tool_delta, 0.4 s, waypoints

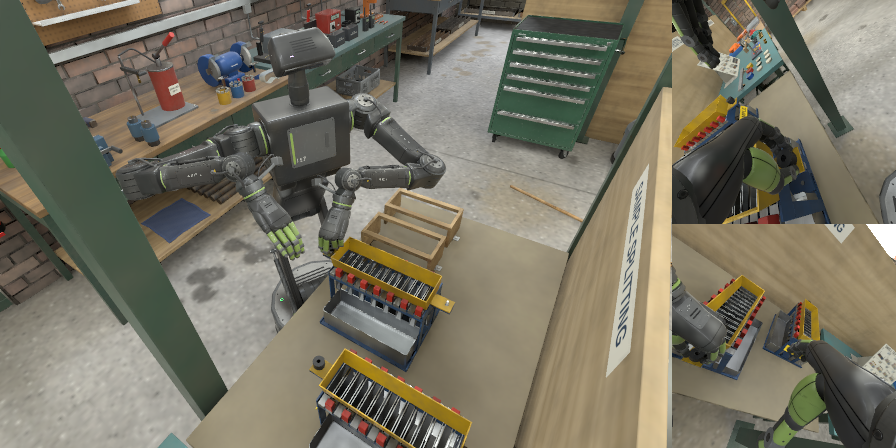R -174 685 710, 0 100 0, 73 0 -69, 96, tips 15 -22 117, 21 116 118, 4 117 119, -12 117 115, -28 114 95. L -54 822 810, 1 100 -1, 47 0 88, 17, tips 20 -30 124, 24 -64 126, 5 -61 125, -10 -41 57, -22 -41 51. Base. Camera 1024, -3 67 75, 100 5 0

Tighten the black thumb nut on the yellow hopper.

R499500500t500500500i500500500m500500500l500500499 L503501500500501552483t498458479i496526489m500518491r499498499l500500500 B500500500
